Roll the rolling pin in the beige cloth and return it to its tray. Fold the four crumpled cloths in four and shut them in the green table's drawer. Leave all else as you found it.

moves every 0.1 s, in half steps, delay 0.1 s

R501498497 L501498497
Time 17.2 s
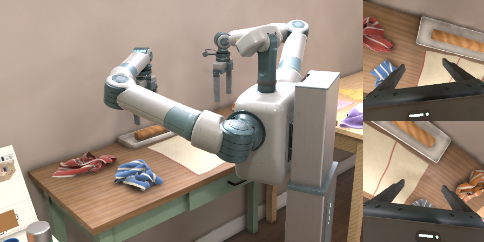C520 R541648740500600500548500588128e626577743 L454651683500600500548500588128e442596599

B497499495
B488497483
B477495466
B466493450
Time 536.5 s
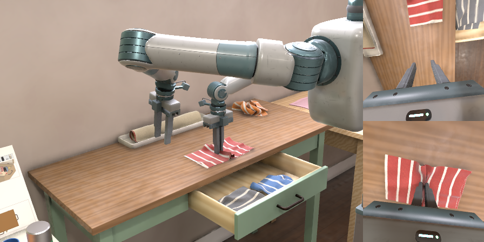C520 R529687667500600499578501563008e607592690 L473652625489598513562517423050e467550540

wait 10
R504504501
hold
R504506501
hold
hold
hold
hold
hold
hold
R504504501
hold
R504506501
hold
hold
hold
hold
hold
hold
R504504501
hold
R504506501
hold
hold
hold
hold
hold
hold
R504504501
hold
R504506501
hold
hold
hold
hold
hold
hold
R504504501
hold
R504506501
hold
hold
hold
hold
hold
hold
hold
hold
L503498501500500500505
hold
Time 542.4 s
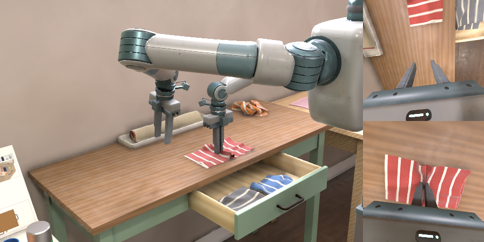C520 R529687667500600499578501563008e607592690 L473652625489598513562517423050e467550540

hold
hold
R506502500 L504498499501500496510
R506500500 L503498497501500489500
R506486500 L502498493504502480510
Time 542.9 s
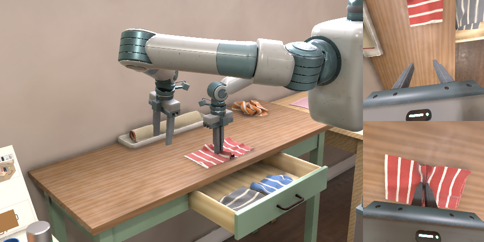C520 R529687667500600499578501563008e607592690 L473652626490599514562517423065e467550540

R506464498502500499500 L496494487507502470500
R506440498502498499495 L491492478508502461510
R505420496 L484488471509504457500
R505416496 L481488468512504458506
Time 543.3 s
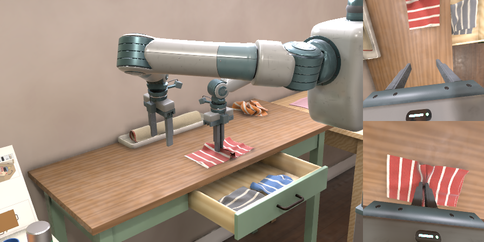C520 R529683667500600500578500563005e607590691 L472652624504599516563510423085e466553534

R504420494 L481490468512504460500
R504428494e501456510 L482492470514502466504
R505434490498500501500 L482492472516500472500e500528462
R504436486497500503500 L482494472516500478503e501524460
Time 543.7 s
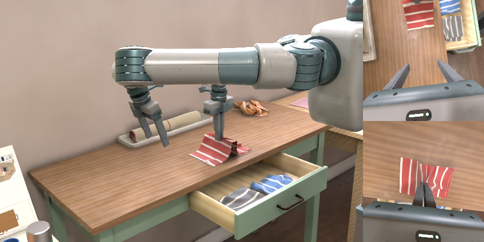C520 R530670666500600500577500563005e608583694 L469651619526594522563501422095e466559524

R503440482 L482492472517500480500
R501440479497500503500 L482494470517500480503
R500446475497500503500 L484496470517500480500
R498446473497500503500 L481494468517500480504
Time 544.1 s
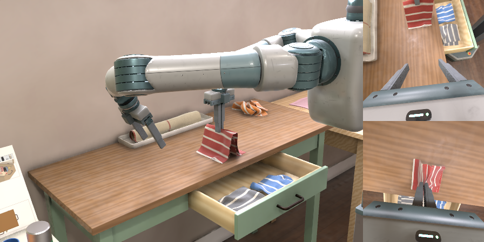C520 R530660664499600499577502563005e609577695 L466650614538588530563500422101e466563517

R496448470497500503500 L482494470517500480500
R498450467497500503500 L481492468517500480503
R497452465497500503500 L484492470517500480500
R497456465497500503500 L486492469515500482500
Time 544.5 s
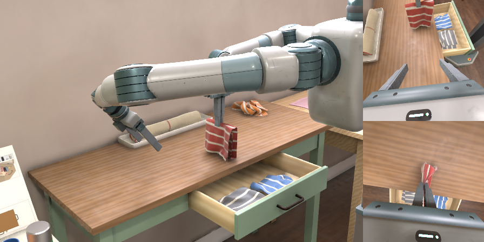C520 R529652659497600497577504563005e608573695 L462649610547579538563500422108e467568511

R496464470497500503500 L487494475512500486500
R499476477 L492496482509500489500
hold
hold
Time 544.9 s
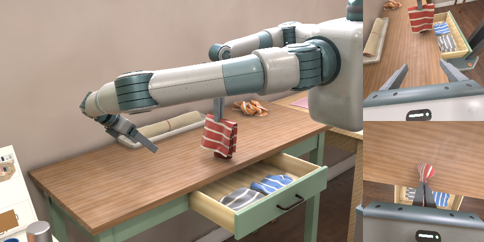C520 R528646654496600496577506563005e607570695 L459649605554572544563500422108e468571508

R504496499
hold
L504496499
hold
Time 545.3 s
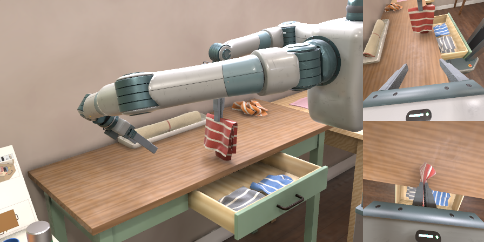C520 R528646654495600496577506563005e607570695 L459649605555571544563500422108e468572508

hold
hold
hold
hold
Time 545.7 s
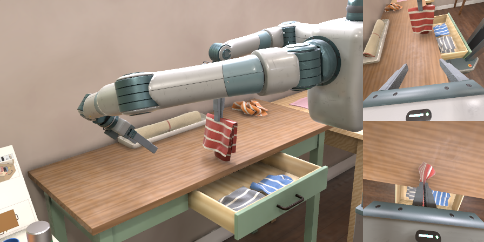C520 R528646654495600496577506563005e607570695 L459648605555571544563500422108e468572508

hold
hold
hold
hold
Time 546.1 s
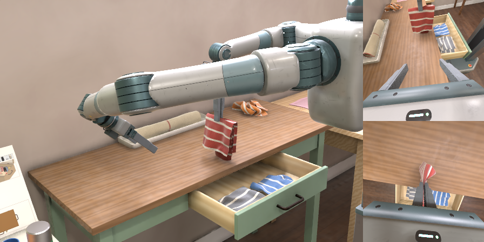C520 R528646654495600496577506563005e607570695 L459648605555571544563500422108e468572508

hold
hold
hold
hold
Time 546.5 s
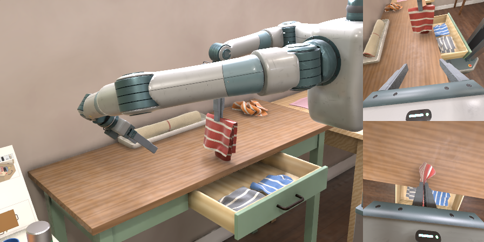C520 R528646654495600496577506563005e607570695 L459648605555571544563500422108e468572508

hold
hold
hold
hold
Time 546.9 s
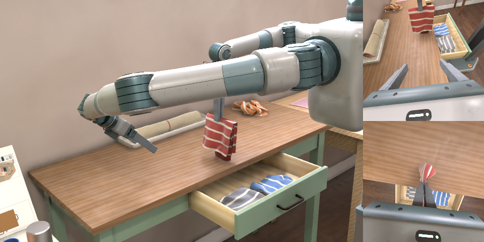C520 R528646654495600496577506563005e607570695 L459648605555571544563500422108e468572508

hold
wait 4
R502498480 L489488493495498504500
R501496458499500503500 L473476488492496507500
R498496425497500505500e468500479 L449460479485492511500e497466509
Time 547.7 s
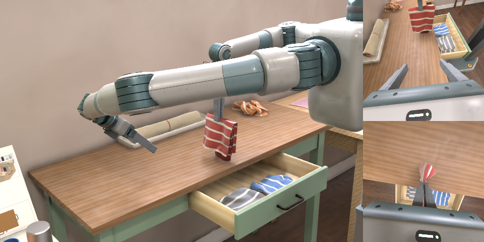C520 R528646653495600496577506563005e607570695 L458648604555571544563499422108e468571508

R497494400 L432450474482490514500
R494494384496500506500 L425448470477488518500
R490494379496500506500 L426448472475488519500
R485496378494500506500 L435456475475488519500
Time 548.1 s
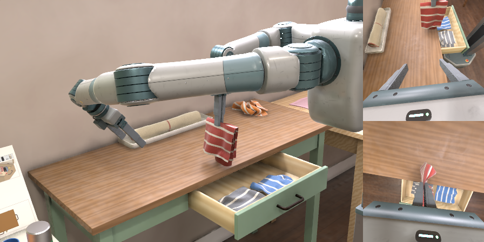C520 R527645637493600495577509563005e602570691 L448641600546580539567497426108e468566508

R484496379494500506500 L445462480475488519500
R478498381494500506500 L463474483476488516500
R473498380494500506500 L475482487480490515500
R465500375494500508500e430510428 L489490491487494511500
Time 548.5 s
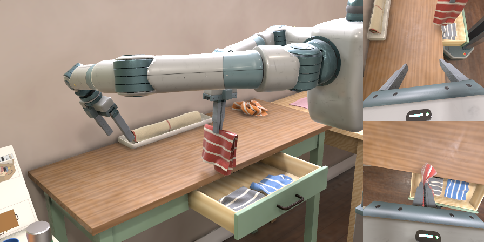C520 R524645618490599492577513563005e593572684 L439636597536588530573493432108e467560511

R458504366494500508500
R452510360493500511500 L502498499497498503500
R450514361493500511500
R452520373491500511500
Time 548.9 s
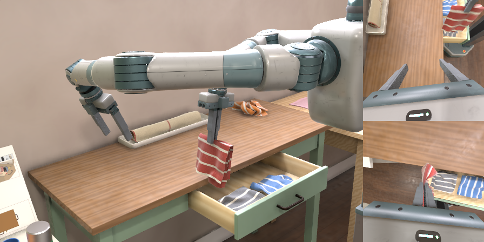C520 R517646597486598489576518562005e582574672 L437635596532591527574493434108e467559511

R460524391491500511500 L504496501
R474532422492502509500
R488540451494500508500e488534470
R499562479e499540485
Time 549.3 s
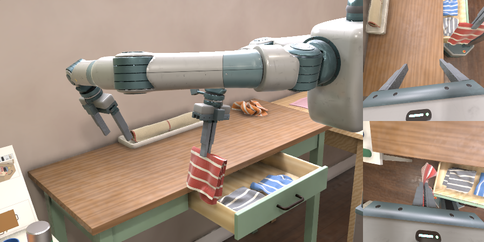C520 R510651580481597485575524561005e574579659 L437635596532591527575493434108e467558511

R507580496e506550492
R513588506e512556498
R516584511e516554503
R525564519499502503500e523542518
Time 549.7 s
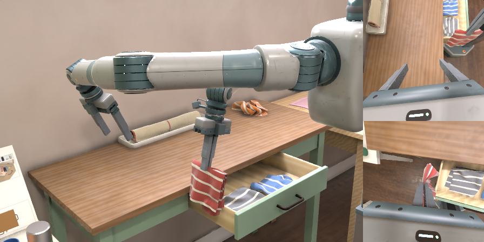C520 R511663579480597484575526561005e574586657 L437635596532591527575493434108e467558511

R534544527497502505500
R550526536496500506500
R559518544496500506500
R564516548496500506500
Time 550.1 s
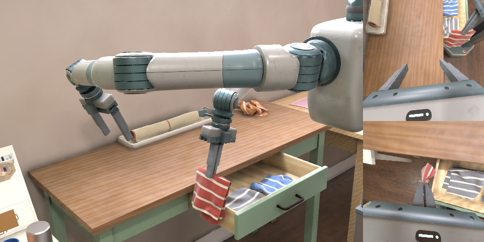C520 R516671583478596483575528560005e579592662 L437635596532591527575493434108e467558511

R562520547494500506500
R555528541490500509500e564528561
R547536535487500513500
R543542530487500517500
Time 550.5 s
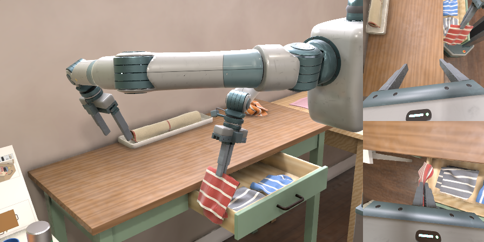C520 R525675591474594479573534559005e589596673 L437635596532591527575493434108e467558511

R541548529485500518500
R538552527485500520500
R538552527483500520500
R538550527484500522500
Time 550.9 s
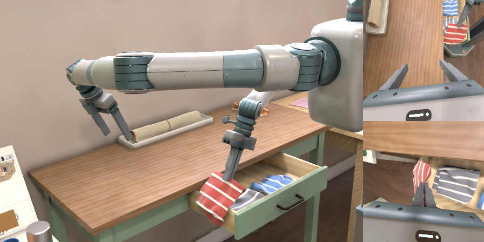C520 R531683596465589472569545556005e602605681 L437635596532591527575493434108e467559511

R541548529484500522500e604556535
R542544531484500522500
R544542532484500522500
R547538533485500520500
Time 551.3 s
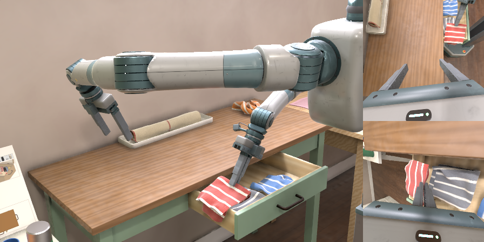C520 R537691600455582464563558551005e618614687 L437635596532591527575493434108e467559511

R547538535487500517500
R548536537488500514500
R550536536489500512500
R550534538492500509500
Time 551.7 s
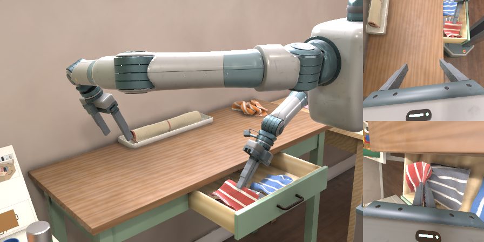C520 R544697606448574458558567547005e635621691 L437635596532591527575493434108e467559511

R553534539494500508500e566500516
R554532541e556492517
R553532539e549488515
R547526535
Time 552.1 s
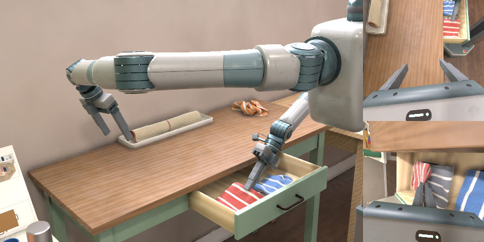C520 R552703613445571456555571545005e647622693 L437635596532591527575493434108e467559511

R538520527
R525512517
hold
hold
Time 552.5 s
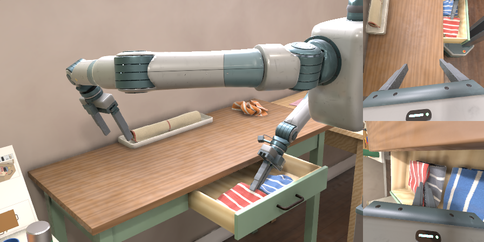C520 R558706617445571456555571545005e654621695 L437635596532591527575493434108e467558511

hold
hold
R503496501500500500510
R504496501500500500517
R505494503
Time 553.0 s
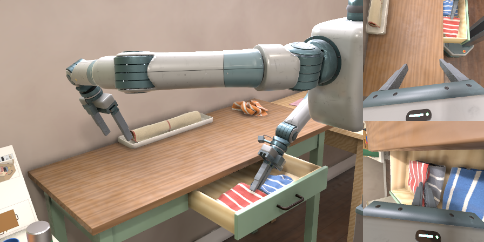C520 R558706617445571456555571545015e654620695 L437635596532591527575493434108e467558511

R507494502
R513488506
R518482511500500500503
R526474517
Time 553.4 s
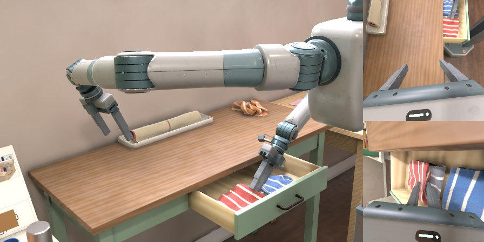C520 R558705618445571456555571545022e654620696 L437635596532591527575493434108e467558511

R530468522
R532462521
R528458522500500500505
R523458518506500492500
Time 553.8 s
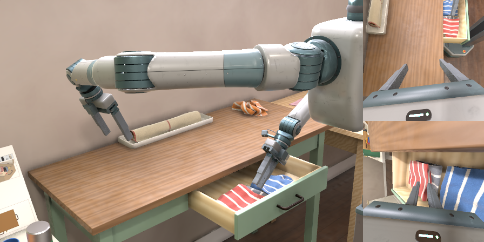C520 R562701621445571456555570545025e659616699 L437635596532591527575493434108e467558511

R517458520513500483504
R511456520519500475500e444434527
R507452521522500472504e427426526
R503448522522500472500e417420523
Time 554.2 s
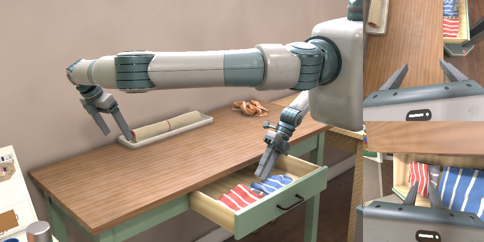C520 R565694624450577460560564548034e658608702 L437635596532591527575493434108e467558511

R502446525522500472504e413416518
R498442526522498472500
R495438525524498471504
R490432527524498471500
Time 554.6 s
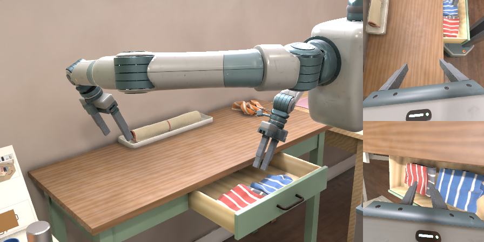C520 R565686628463588470569548555042e645596705 L437635596532591527575493434108e467559511

R485428526524500471504
R480424530522500472500
R480424528520500472500e410396481
R485442520515500480500e433422482
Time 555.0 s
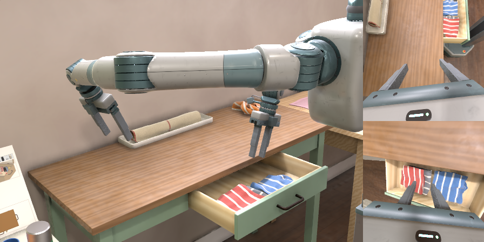C520 R562675633477596482574529560050e629580705 L437635596532591527575493434108e467559511

R492466509509500489500
hold
hold
hold
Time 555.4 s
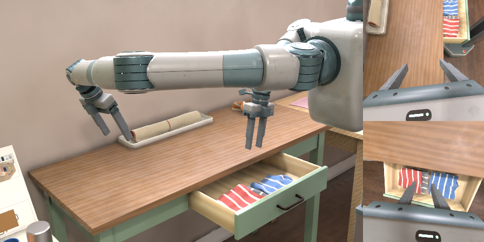C520 R560668635486598489576518562050e621570702 L437635596532591527575493434108e467558511

hold
hold
hold
R502500499
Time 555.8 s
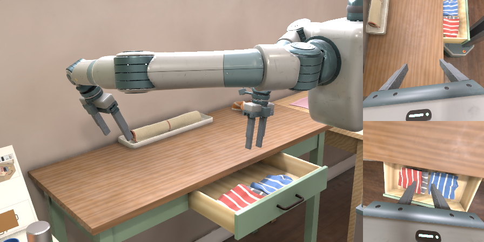C520 R560668635486598489576518562050e621570702 L437635596532591527575493434108e467558511

hold
hold
R511492515502496499500 L521498506499502503500
R523482532501492497503 L543498515499502503493e501490502
R540468558503488497500 L572498527497504505500
